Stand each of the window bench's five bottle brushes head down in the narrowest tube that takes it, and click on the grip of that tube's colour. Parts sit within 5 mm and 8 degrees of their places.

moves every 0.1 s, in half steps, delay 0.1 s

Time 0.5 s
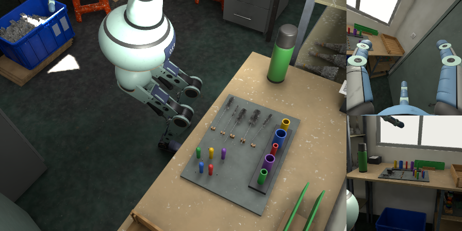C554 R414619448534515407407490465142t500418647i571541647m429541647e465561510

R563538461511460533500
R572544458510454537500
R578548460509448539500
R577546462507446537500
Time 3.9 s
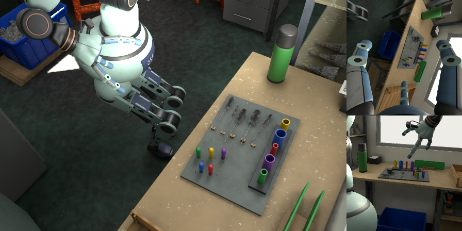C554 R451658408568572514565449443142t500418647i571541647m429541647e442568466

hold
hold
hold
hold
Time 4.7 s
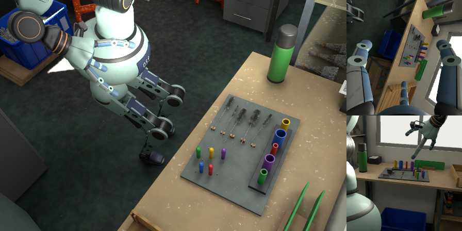C554 R448658406568572514565449443142t500418647i571541647m429541647e439568464

R511506498498494503500t500512500i490494500m510494500
R521510498495490504500t500511500i490494500m510494500
R528516498494488505500t500509499i491495499m509495499
R537520497490484507500t500506500i491495500m509495500
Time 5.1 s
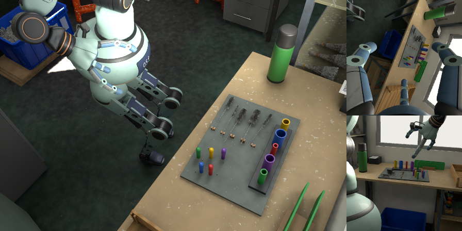C554 R452659406566574515569449449123t500430647i560535647m440535647e441568463

R545524496489478509500t500505500i490495500m510495500
R552528496487474511500t500505500i490494500m510494500
R558530495485472511500t500507500i490494500m510494500
R561530495483472510500t500508500i490494500m510494500
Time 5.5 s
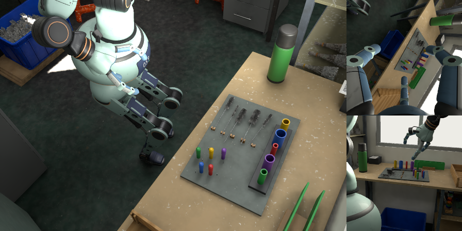C554 R460665405558579519579451463104t500437647i550529647m450529647e445568463

R561530495484470508500t500508500i490494500m510494500
R561530495484468508500t500508500i490494500m510494500
R561532495483468510500t500508500i490494500m510494500
R562532496484466508500t500509500i489494500m511494500
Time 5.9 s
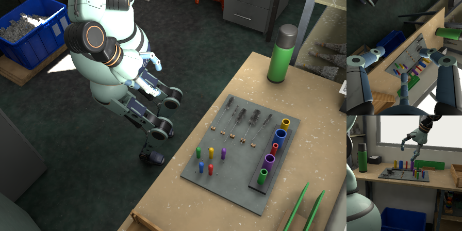C554 R475672404546586521589454492076t500448647i537521647m463521647e452570462

R562530496484466508500t500511500i489494500m511494500
R561530495484466508500t500512500i490494500m510494500
R560530496485466507500t500512500i495497500m505497500
R561532495485464507500t500512500i496498500m504498500
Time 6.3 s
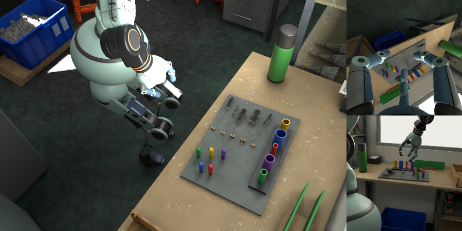C554 R486679403536591522590460518051t500459647i526515647m474515647e457572460

R562532496484464505500t500506499i498499499m502499499
R562530496484464505500t500506498i490494496m510494496
R562530496485462507500t500505500i499499500m501499500
R561532495486462505500t500503501
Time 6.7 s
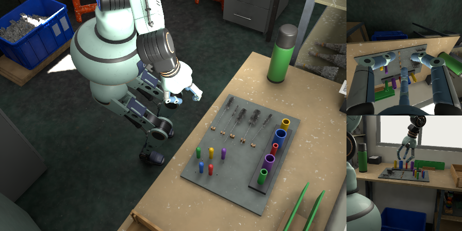C554 R499686402525595520583468547036t500470646i521512646m479512646e464576457

R561532495486462505500t500502501
R561532497486462505500
R562532496486460505500t500501500i501501500m499501500
R562532496485460504500
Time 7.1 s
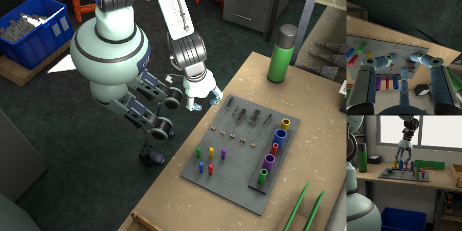C554 R514694401515598516563479574034t500474647i521512647m479512647e474583453

R562532496486460505500
R562532496486460505500
R561532495486462505500
R555528495488464506500
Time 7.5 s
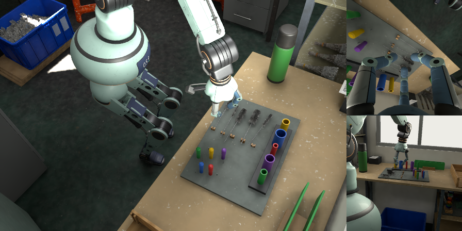C554 R526700400508599510541488590035t500474647i522513647m478513647e481588451

R547524497489468505500
R538520498492476504500
R531518498493480503500
R522512496494484501500
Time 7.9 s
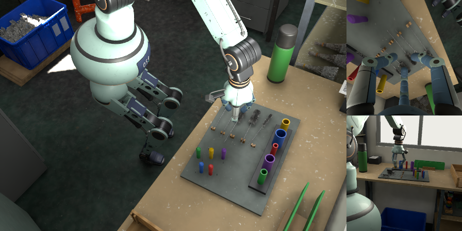C554 R536706399502600503519496598035t500474647i522513647m478513647e488594450

R514508498496490502500
R511504498497494500500
R508504499500496500500
R506504499500496500500
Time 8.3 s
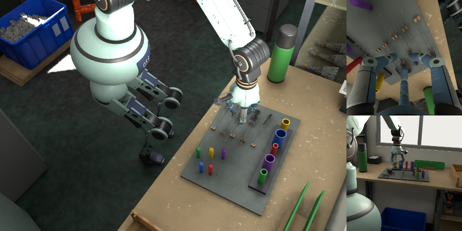C554 R540708398500600500510500600035t500474647i522513647m478513647e491597450

hold
hold
R500500500
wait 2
R504504515
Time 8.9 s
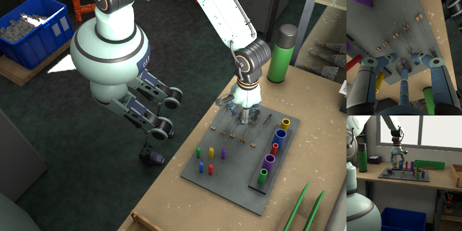C554 R541708398500600500508500600035t500474647i522513647m478513647e492597450

R508510530499500502500
R513528544
R513544547
R509550531
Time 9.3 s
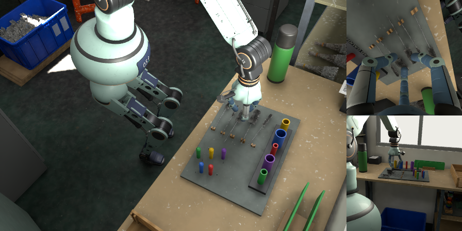C554 R542711404499600500508500600035t500474647i522513647m478513647e493597452

R503546512
R500534503
R500522500
R500510500
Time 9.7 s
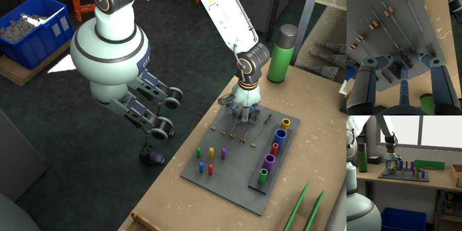C554 R543721408499600500508500600035t500474647i522513647m478513647e496601452

hold
R500500500
hold
Rt500505500i496497500m504497500
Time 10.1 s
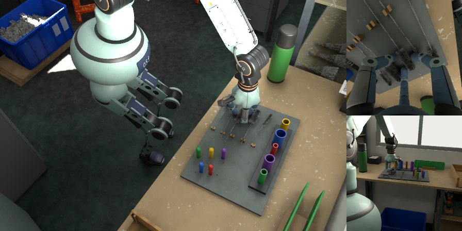C554 R544722408499600500508500600035t500474647i522513647m478513647e497602452

hold
Rt500505500i496497500m504497500
Rt500501500i500500499m505498500
Rt500502499i498499499m502500499
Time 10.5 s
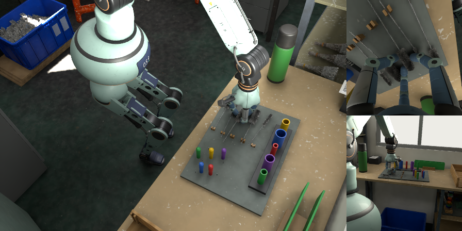C554 R544722408499600500508500600028t500478647i520512647m481510647e497602452

Rt500505498i494496497m505497497
Rt500508497i489494496m508495496
Rt500509496i487492494m510494495
hold
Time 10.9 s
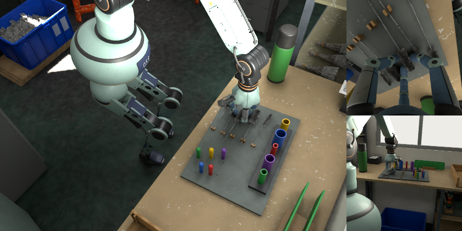C554 R544722408499600500508500600024t500480646i519511646m484508646e497602452

hold
R500494500m509497496
R500486503
R507478510500498500500m508498497
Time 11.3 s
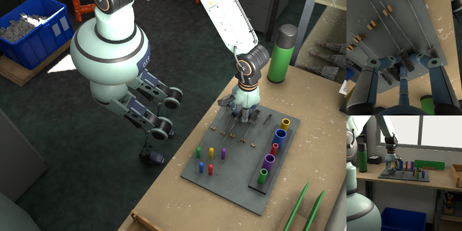C554 R544721408499600500508500600022t500481646i518511646m485507645e496601452

R518476520500496500500
R530486537500492500500
R536500546500488500500
R530512537500490500500
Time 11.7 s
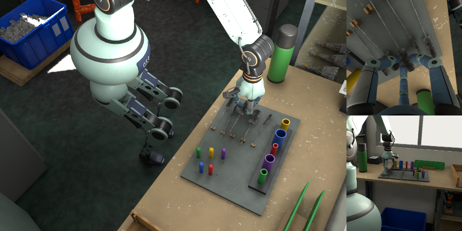C554 R549718415499600500502500600022t500481646i518511646m485507645e498599456

R518520520
R509522509
R502518504i489491495m509499497
hold
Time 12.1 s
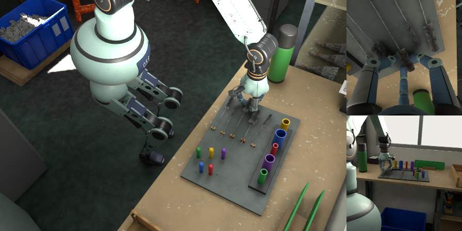C554 R552722418499600500500500600022t500481645i519511646m485507645e500602457

R500502500
hold
hold
Ri488493494m507496496
Rt500503499i491495496m504498498
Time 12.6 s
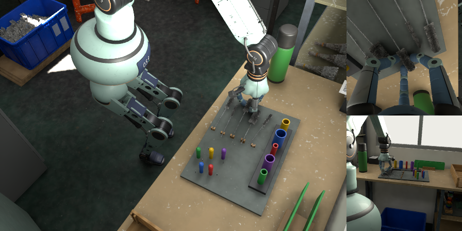C554 R552722418499600500500500600022t500482645i519511647m485508645e500602457

Rt500497500i498499498m498502500
Rt500494501i503501500m494505501
Rt500494501i503501500m493506501
Rt500494501i503501500m494506501
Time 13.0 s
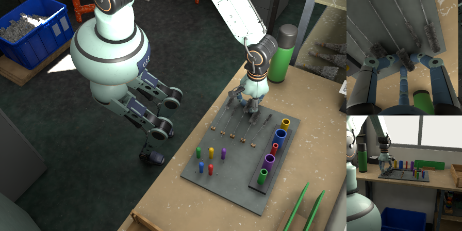C554 R552722418500600500500500600031t500476646i521512646m480511646e500602457

R500498500t500498501m497502501
R500484500i501500500
R500468500t500501500m500499500
R500464500
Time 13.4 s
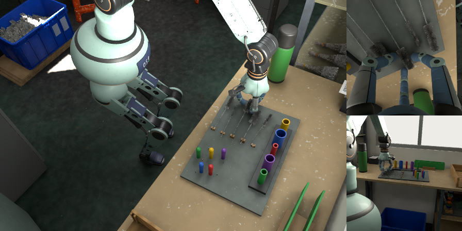C554 R552720418500600500500500600036t500474647i523513646m477513647e500601457

R498472499i499500500
R500484500
hold
R500500500
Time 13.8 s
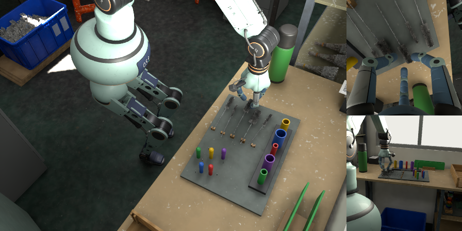C554 R552715418500600500500500600035t500475647i522513646m477513646e498598458

hold
R498500499
R492494497501502498500
R485488494501504496500
R483486493501506496500
R485488494
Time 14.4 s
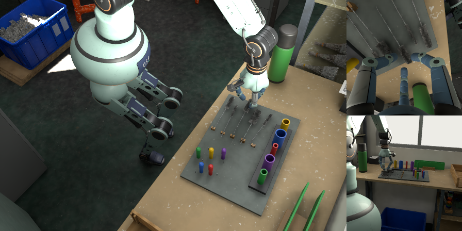C554 R550714417501600500501500600035t500475647i522513646m477513646e496596458

R489494495
R495496496500502500500
hold
R497500500
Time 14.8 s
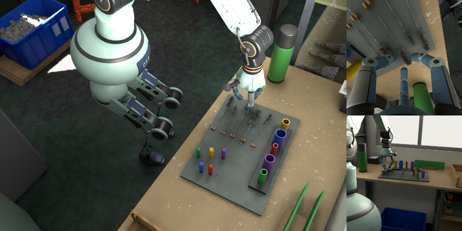C554 R548712416502600500504500600035t500475647i522513646m477513646e495594458

hold
R500500500
Rt500499500i501500500
Rt500492503i507504503m494504503
Rt500476505i523513505m478513505
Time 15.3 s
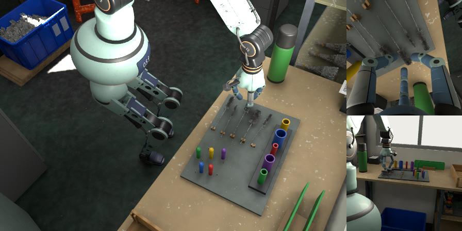C554 R548712416502600500504500600036t500474647i522513646m477513647e494594458

Rt500458503i537522503m463522503
Rt500455498i537522498m462522498
Rt500470496i529517495m471517495
Rt500483495
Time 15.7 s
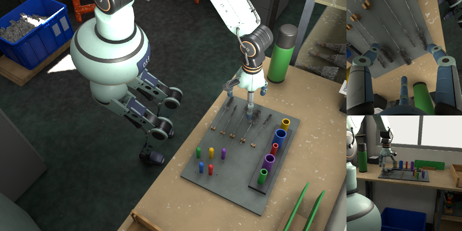C554 R548712416502600500504500600133t500424649i564537649m436537649e494594458

Rt500492497
hold
Rt500499499
Rt500507500i495497499m505497499
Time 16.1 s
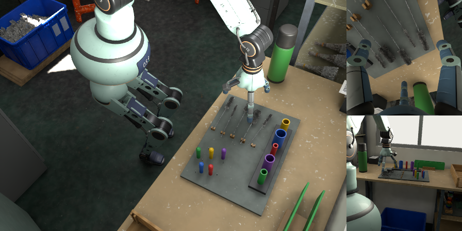C554 R548712416502600500504500600142t500416646i571541647m429541647e494594458

R498500499t500514501i490494500m510494500
R497500498t500513500i491494499m509495499
R495500496t500509500i491494500m509495500
R492500497t500506500i490494500m509495500
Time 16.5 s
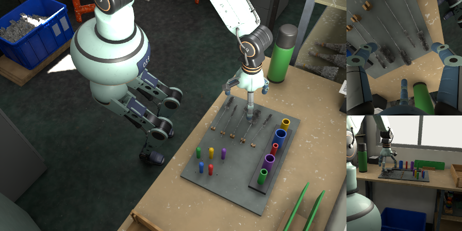C554 R547712416502600500504500600122t500432647i560534647m440535647e494594458

R491500496t500504500i490494500m510494500
R489502495t500505500i490495500m510494500
R487502493t500506500i490495500m510494500
R487500493t500508500i490494500m510494500
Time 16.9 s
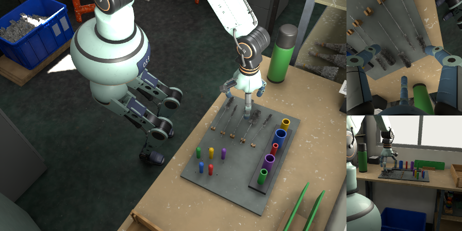C554 R545712415502600500504500600099t500438647i548528647m452528647e493593457

R486500492t500508500i490494499m510494500
R481502492502498501500t500509499i490494494m510494495
R478502489t500509500i490494491m510494491
R478502489499500502500t500509500i489493488m511494487
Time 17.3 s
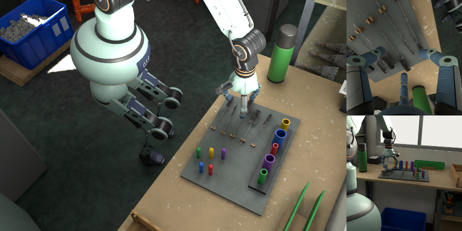C554 R541712413502600501503499600075t500448647i536521643m464521644e492593457

R477502488t500512495i490494491m510494490
R475502487t500512491i490495495m510495494
R475502487t500511488i491495498m509495498
R475500487t500512490i489494499m511494499
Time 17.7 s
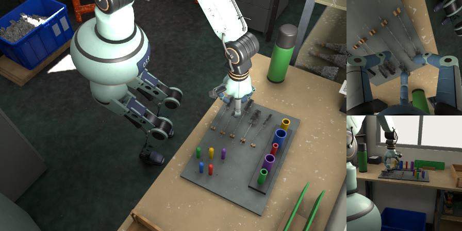C554 R535713410501600501504499600042t500464638i522513633m478513633e490592455

R474500488499498502500t500509495i494496500m509494500
R475502490t500507498i496497500m504497500
R480502490t500505500i497498500m503498500
R481502489t500505500
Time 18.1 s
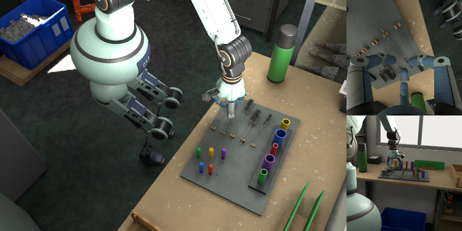C554 R531713408501600500503500600025t500473633i516509633m485508633e488591455

R483502490t500505500
R483502493t500507500
R486500495t500506500
R489500495t500505500
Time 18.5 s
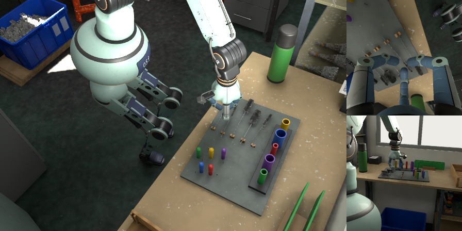C554 R527713406501600500503500600018t500481633i514508633m486508632e487590454

R490500493t500502498i496498498m504498498
R491500496t500500499i499500500m501500500
R492500497t500501500
R495500496m498501501
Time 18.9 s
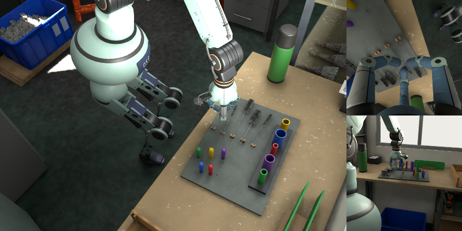C554 R525713405501600500503500600013t500484632i512507632m488507632e486590453

R495502496
R494502498
R496500499500500503500i501500500
R498500499
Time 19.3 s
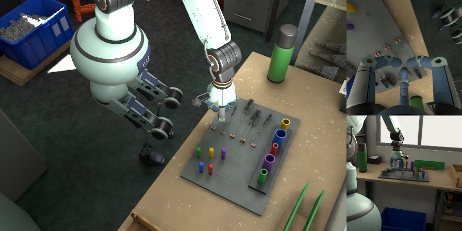C554 R524714404500600500503500600014t500485632i513507632m487508632e485590453

R498500499
R497500498
hold
R498500499
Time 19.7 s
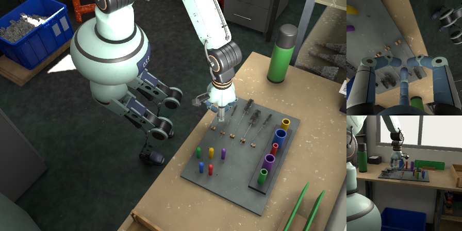C554 R523713404500600500503500600015t500485632i513507632m487508633e485590452

hold
R497500500
hold
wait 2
R510500493500498500500
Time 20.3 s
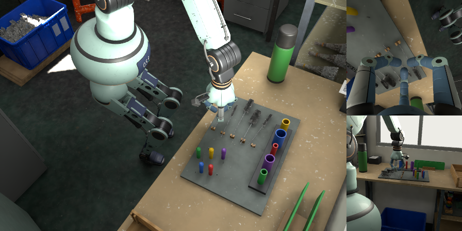C554 R523713404500600500503500600015t500485632i513507632m487508633e485590452

R522498486
R536496477
R551494468500498500500
R563494461
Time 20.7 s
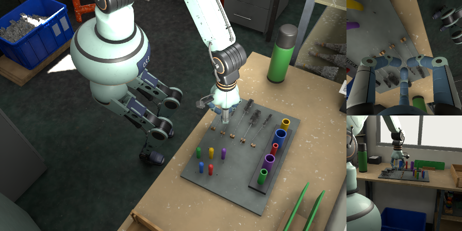C554 R527713401499600500502500600015t500485632i513507632m487508633e487593451

R566494459
R555494465498498499500
R542496473
R527498483
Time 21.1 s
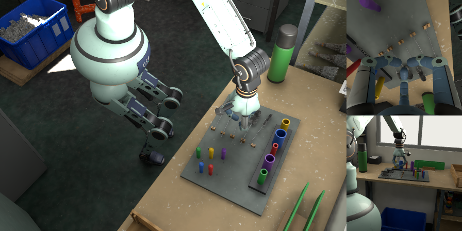C554 R540712393499600500500500600015t500485632i513507632m487508633e493602446

R517498490
R511498495
R507500497
hold
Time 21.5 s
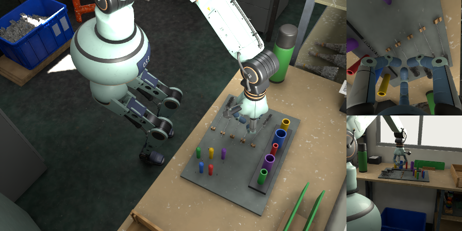C554 R545711390499600500500500600015t500485632i513507632m487508633e494605445

hold
hold
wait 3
R503510502
R505522506
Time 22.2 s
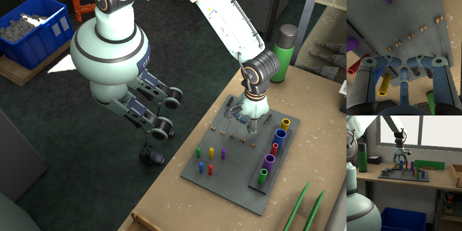C554 R545711390500600500500500600015t500485632i513507632m487508633e495605445

R506538509501502498500
R505548506501504498500
R503544502
R502534501
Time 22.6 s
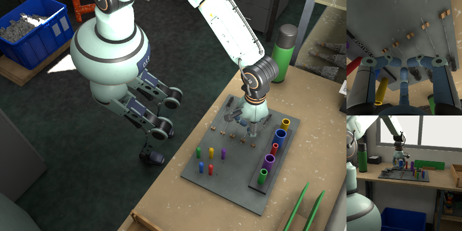C554 R546719392500600501501499600015t500485632i513507632m487508633e496609444

R499524502
R500514500
R500508500
hold
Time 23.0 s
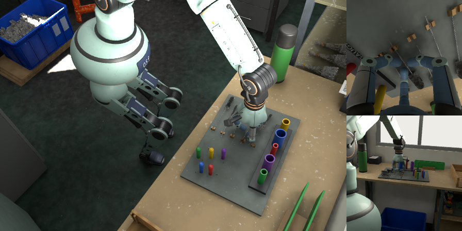C554 R547724392500600500502500600015t500485632i513507632m487508633e498612443

hold
hold
Rt500505500i496498500m504498500
R501500498
Rt500505500i496498500m504498500
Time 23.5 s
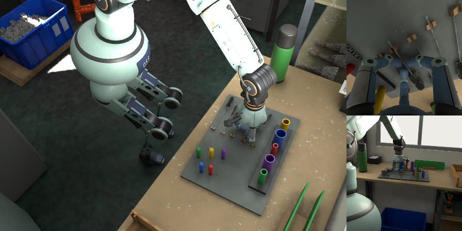C554 R547725392500600500502500600009t500488633i511506633m489506633e498612443

Rt500504500i496498500m504497500
Rt500504500i496498500m504497500
Rt500505500i500500499m505497500
Rt500501499i499499499m501500499
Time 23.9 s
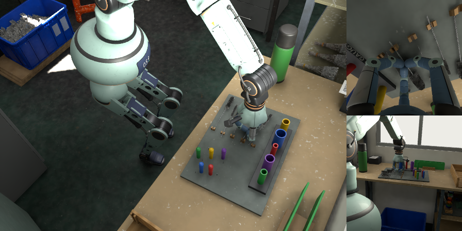C554 R547725391500600500502500600002t500492633i509505633m492504633e498612443

Rt500502498i496498497m503499497
hold
R500500500i495497497
R500494500m503498498
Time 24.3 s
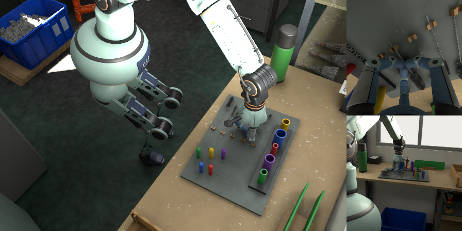C554 R547725391500600500502500600001t500492633i508505633m493504632e498612443

R500488500
R500484500t500502498
R500482500
R501474498m504498498
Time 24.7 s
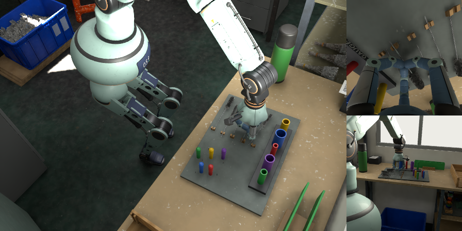C554 R547721392500600500502500600000t500492632i507504632m493504632e497610443

R501468498
R500468500
R500472500t500503498m504498497
R500480500
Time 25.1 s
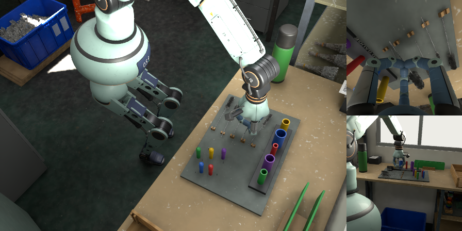C554 R547715391500600500502500600000t500492632i507504632m493504632e496607445

R500488500
R500494500
Ri496498497
hold
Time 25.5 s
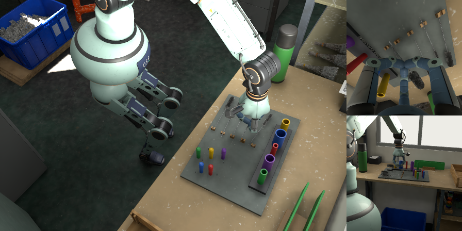C554 R547713391500600500502500600000t500492632i507504632m493504632e495606445

hold
R500498500502508497500
R502496501505520494500
R503492502508538489500
R506488502513552485500
